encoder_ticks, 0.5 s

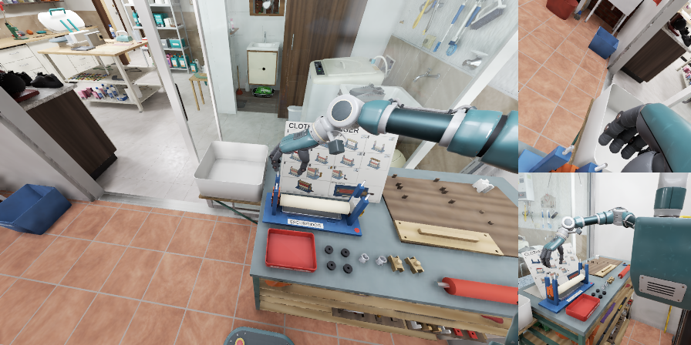R joints 109 39 -113 94 131 -47 -45, 538 -23 242, 0 3 -100, 11 99 3, 56, tips 15 11 125, 21 82 125, 4 82 125, -12 82 122, -27 84 109. Torso joints 793. Base. Camera 134 8 636, 69 10 -72, 14 -99 0
3289,2490,758,3123,3540,1509,1532,56,15,11,125,21,82,125,4,82,125,-12,82,122,-27,84,109,793,0,0,2048

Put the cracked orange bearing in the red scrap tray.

3227,2419,782,3057,3532,1492,1477,56,15,11,125,21,82,125,4,82,125,-12,82,122,-27,83,109,794,0,0,2048
